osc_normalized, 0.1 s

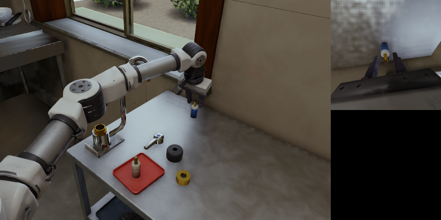R 966 166 70, 30 8 -95, -22 98 1, 39. Base. Camera 306 -305 584, 60 56 -57, 71 -70 5

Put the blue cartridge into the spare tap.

[-0.002, -0.003, -0.001, 0.000, 0.000, 0.000, 1.00, 0.000, 0.000, 0.000]
